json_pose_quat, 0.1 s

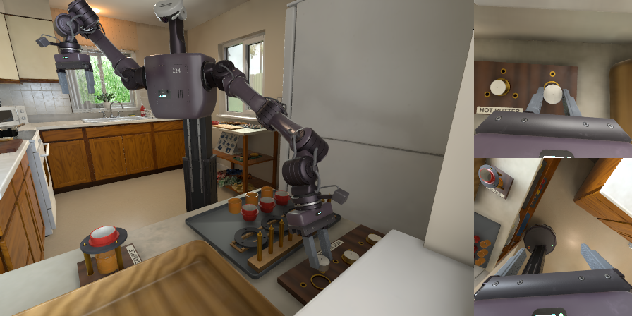R 374 -237 476, 0 0 -100, 0 -100 0, 110. L 563 617 84, 24 28 -93, 77 -64 0, 37. Base. Camera 1059 557 452, -93 -27 -26, -27 96 -1
{"right": {"position": [0.374, -0.237, 0.476], "rotation": [0.001, 1.000, 0.000, -0.001], "gripper": 0.110}, "left": {"position": [0.563, 0.617, 0.084], "rotation": [0.080, -0.890, -0.415, -0.170], "gripper": 0.037}, "base": [0.000, 0.000, 0.000]}

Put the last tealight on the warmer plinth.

{"right": {"position": [0.374, -0.238, 0.476], "rotation": [0.000, 1.000, 0.000, 0.000]}, "left": {"position": [0.565, 0.621, 0.058], "rotation": [0.082, -0.889, -0.415, -0.175], "gripper": 0.034}}
